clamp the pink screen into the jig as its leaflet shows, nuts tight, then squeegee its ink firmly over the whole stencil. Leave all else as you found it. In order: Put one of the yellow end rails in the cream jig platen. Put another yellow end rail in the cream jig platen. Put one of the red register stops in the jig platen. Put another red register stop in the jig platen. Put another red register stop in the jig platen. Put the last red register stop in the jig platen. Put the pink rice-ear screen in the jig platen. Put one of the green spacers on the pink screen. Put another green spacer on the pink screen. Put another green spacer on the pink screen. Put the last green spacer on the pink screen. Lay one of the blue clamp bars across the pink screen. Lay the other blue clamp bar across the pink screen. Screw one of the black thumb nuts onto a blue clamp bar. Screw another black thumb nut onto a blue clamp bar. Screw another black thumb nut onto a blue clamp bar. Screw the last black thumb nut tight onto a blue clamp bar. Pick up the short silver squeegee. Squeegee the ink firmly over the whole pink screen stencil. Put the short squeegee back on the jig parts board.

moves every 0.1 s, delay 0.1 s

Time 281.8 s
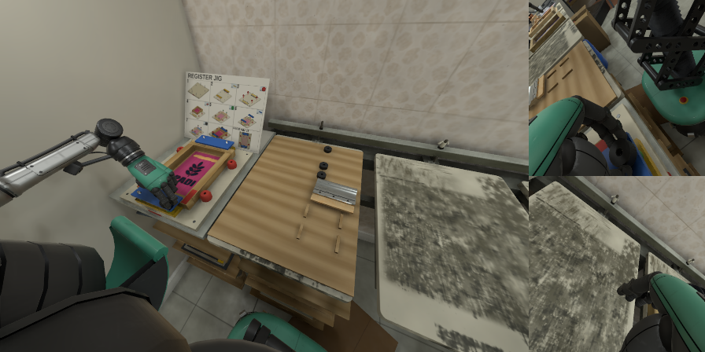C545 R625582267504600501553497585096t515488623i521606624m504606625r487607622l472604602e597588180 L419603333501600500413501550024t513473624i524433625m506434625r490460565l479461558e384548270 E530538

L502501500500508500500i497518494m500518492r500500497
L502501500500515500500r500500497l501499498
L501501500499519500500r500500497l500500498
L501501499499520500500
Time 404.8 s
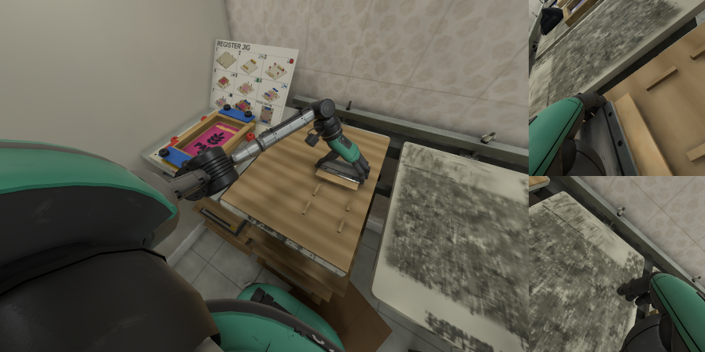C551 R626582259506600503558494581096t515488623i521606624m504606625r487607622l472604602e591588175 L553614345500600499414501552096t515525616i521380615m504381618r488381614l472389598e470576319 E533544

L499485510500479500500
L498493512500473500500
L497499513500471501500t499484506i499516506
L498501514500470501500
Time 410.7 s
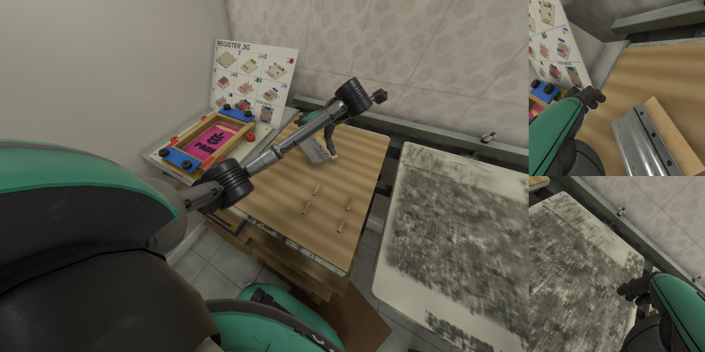C551 R626582259506600503558494581096t515488623i521606624m504606625r487607622l472604602e591588175 L538598368500600501532500405096t515537605i521370607m504369608r487369604l469375583e478580312 E533544

hold
L504502502
L504502502
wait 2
Rt501500500i500501500
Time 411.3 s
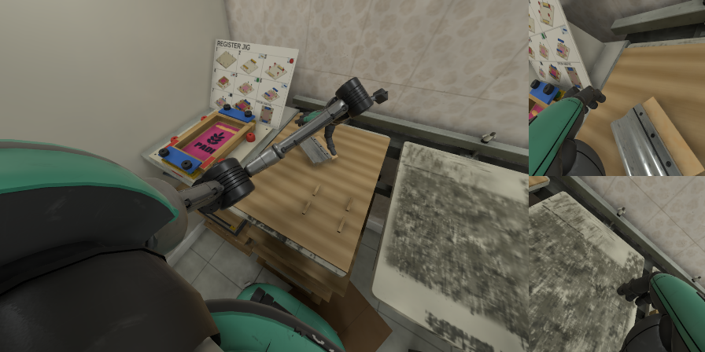C551 R626582259506600503558494581096t515488623i521606624m504606625r487607622l472604602e591588175 L539598368500600500532500405096t515537605i521370607m504369608r487369604l469375583e478580312 E533544

Rt520512503i501507497m500504500r500501500
Rt550542495i502517492m500514497r499509497l499502499
Rt558571477i504531479m500534488r498516493l495508495
Rt533587458i505529478m500533485r496529483l491514489
Rt493577456m500527483l491514486
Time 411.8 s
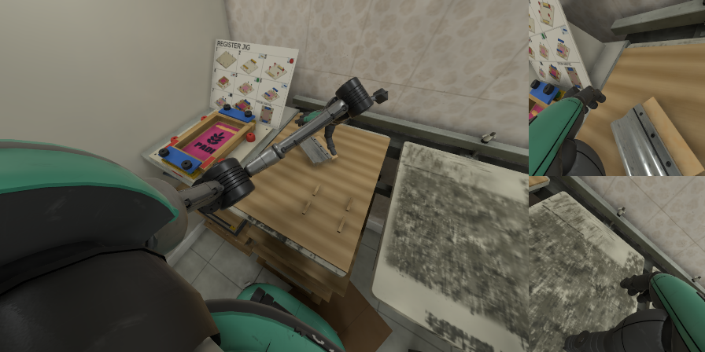C551 R626582259506600503558494581082t565526619i523622616m504624622r487616619l470607601e591588175 L539598368500600501532500405096t515537605i521370607m504369608r487369604l469375583e478580312 E533544

Rt478547472i502509491r497519485l494509490
Rt482519490m501508492l497504495
Rt494501502i501500500m501492506r499502498
Rt494492511i502490509m500442522r501469519l500491506
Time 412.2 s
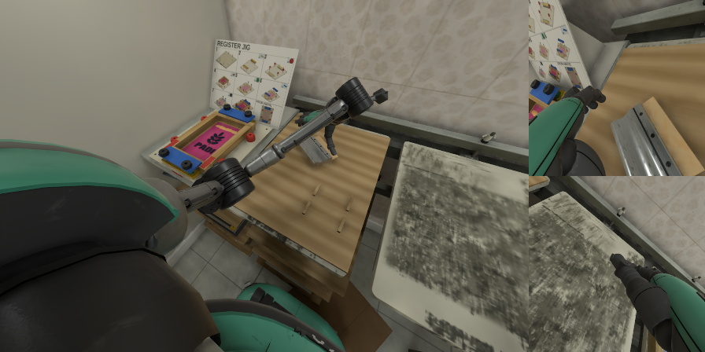C551 R626582259506600503558494581028t560602575i526638603m504651605r483643600l462619591e591588175 L539598368500600501532500405096t515537605i521370607m504369608r487369604l469375583e478580312 E533544

Rt489485516i502479515m500398498r505416512l506452514
Rt480481514i502481512m501407454r507400469l514423489
Rt481485508i501483509m507451442r506432442l515434458
Rt486494501i500491504m502492465l513471453
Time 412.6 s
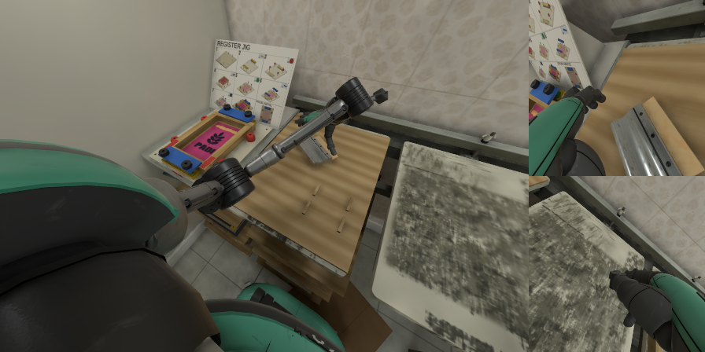C551 R626582259506600503558494581000t546588592i529619617m505549603r487559610l466566605e591588175 L539598368500600501532500405096t515537605i521370607m504369608r487369604l469375583e478580312 E533544

Rt494497501m499500487
Rt498497501m499500494
Ri500499500r500502495l500501495 Lt500499501i500501501
Rr500502496 Lt501497503i500504504m500502502r500503502
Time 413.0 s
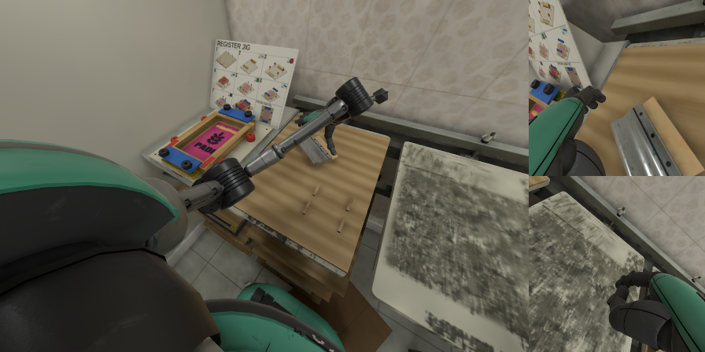C551 R626582259506600503558494581000t533580594i529611621m506540565r490536563l478537558e591588175 L539598368500600501532500405096t515537605i521370607m504369608r487369604l469375583e478580312 E533544

Rr500500498l500500498 Lt501490509i501508508m501508507r499523509l500509509
Rr500500499 Lt501483514i502515513m502515513r500569501l504545522
Lt501481513i502522514m502518513r502581473l508577503
Lt500485508i501515509m501515510r503559456l508572469
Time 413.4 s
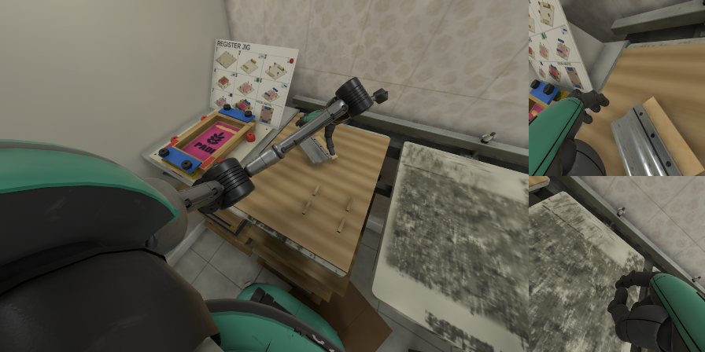C551 R626582259506600503558494581000t533578595i529610621m505540564r490537559l478537555e591588175 L539598368500600501532500405096t516527615i523377615m505377615r487401614l470390597e478580312 E533544

Rl500501500 Li500509504m500510505l506539459
Lt499496501l501509473
L503502502r501501496l501500493
R501502503 L503502502501501500500t500492501i500504501m500504500r500500495l501499495
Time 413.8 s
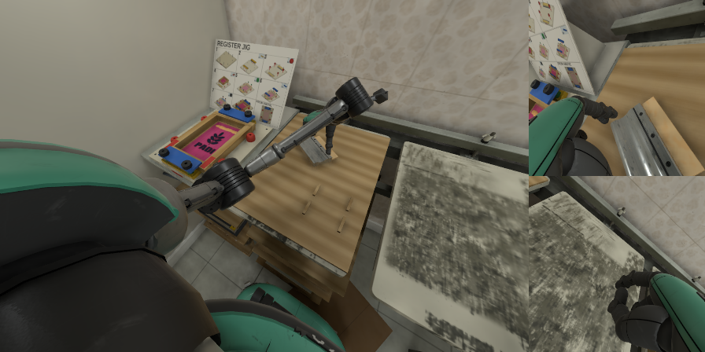C551 R626582259506600503558494581000t533578595i529610621m505540564r490538558l478538555e591588175 L539598368500600501532500405096t515512623i523394624m506393625r490460571l478462564e478580312 E533544

R494502508501500500500 L501501501505505501500t500487501i500509501m500510500r500500496
R486503516501500499500 L498500501510510502500t500483501i500512500m500513500
R476506528502499499500 L495501500516518503500t500486500i501509499m500513500e448513501
R468509539503499498500 L493502500521525503500t500486500i501509499m500513500e432513500
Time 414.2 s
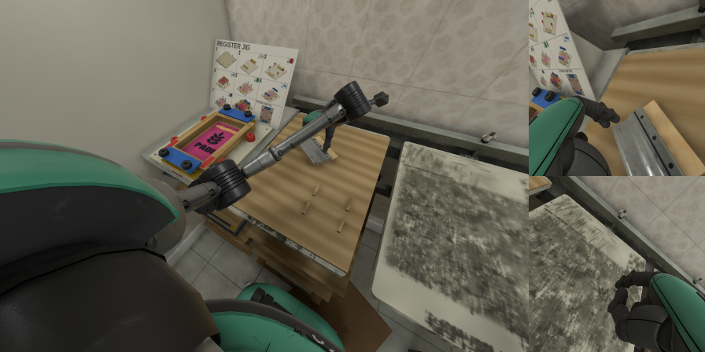C551 R623582262507600504558493581000t533578595i529610621m505540564r490538558l478538555e591588176 L538597368499600508525508404081t515499624i523405626m506402625r490460566l479461560e475582312 E533544

R462511546504499498500 L492504500522533501500t500493500i500512500m500512500e417509497
R459511548504499498500 L492504500520538498500i500502500m500501500e407500494
R458511549505498498500 L492503501518540495500t500490499i499504500m500503500r500500499l500500499e401487491
R458512549505498498500 L492503501517541493500t500498500i500503500m500503500r501500500l500501500e402473490
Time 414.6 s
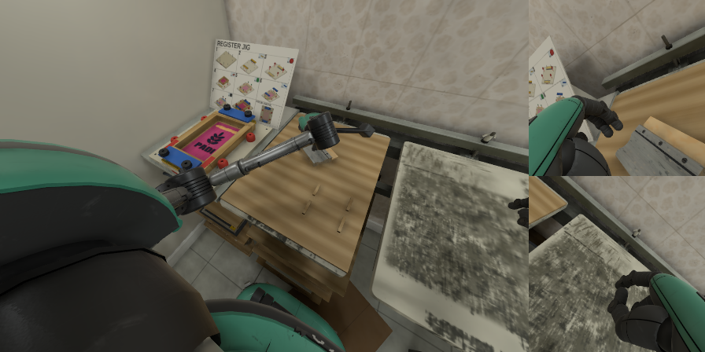C551 R608585280509599508557488581000t533578595i529610621m505540564r490538558l478538555e593590186 L535597369507593536484536408057t515488624i524416625m506416625r490460566l479461560e451585313 E533544

R459512549504498498500 L493503502515542491500i500506500r500500501l500500501e408460490
R459512549504499498500 L494504503512543489500t500500501i500502500m500501500r500500501l500500501
R460512548504499498500 L494503506509542488500t501489499i500505500m500504500r500500498l500499498
R460512547505498498500 L495502508507541487500t500501500i500501500m500502500r500500499l500500499
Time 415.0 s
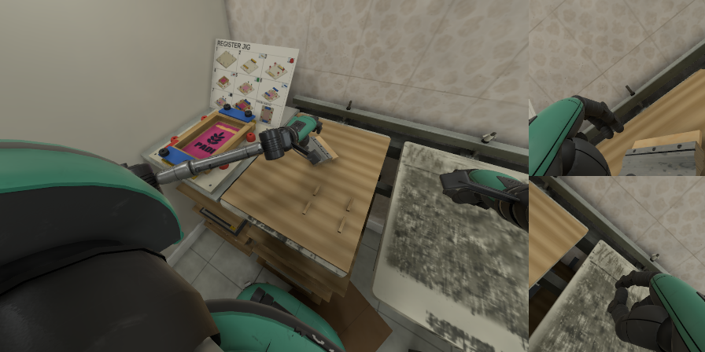C551 R592589300512598514555481582000t533578595i529610621m505540564r490538558l478538555e590593202 L533597369540582541443557441051t515485624i524419625m506418625r490460567l479461560e423574311 E533544

R460512547505498498500 L494500509506539487500
R460512548504498498500 L492501509505535488500r500500501l500500501
R459513549504498499500e474497546 L494508507502526492500
R458512549504499499500e487486547 L497515505500517495500
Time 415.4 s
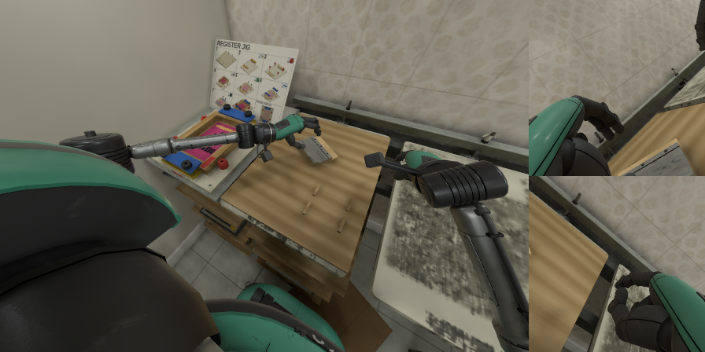C551 R575593319515597520552475581000t533578595i529610621m505540564r490538558l478538555e582595218 L530597370569570518432572483049t515485624i524421625m506420625r490460566l478461559e418558318 E533544

R458513549505499498500e488481547 L500512504500508498500
R461514547505499498500e478485544 L501506503
R465520541504498499500e469492535
R472526534503499499500
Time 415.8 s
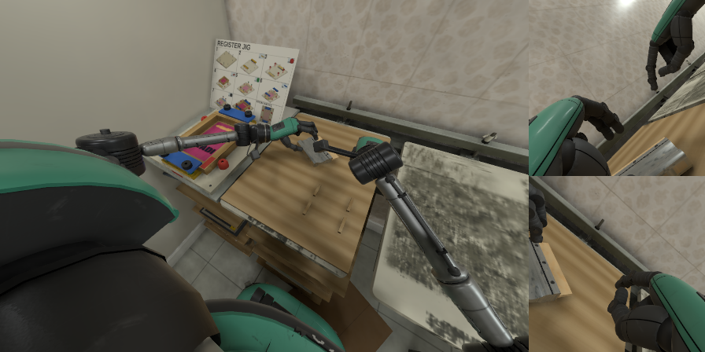C551 R558597340517595526551469580000t533578595i529610621m505540564r490538558l478538555e578590234 L529601370574567507433574494050t515485624i524421625m506420625r490460566l478461559e422560319 E533544

R483531521
R494530509501499500500
R501521502
hold
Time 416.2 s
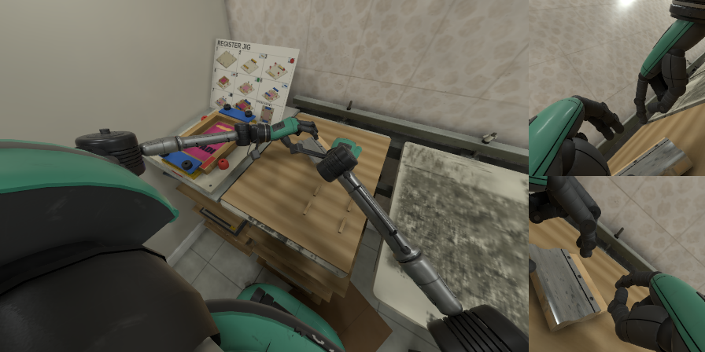C551 R550607349518594529549466580000t533578595i529610621m505540564r490538558l478538555e571589240 L529601370574567507433574494050t515485624i524421625m506420625r490460566l478461559e422560319 E533544

hold
R501503500
hold
hold
R502503501
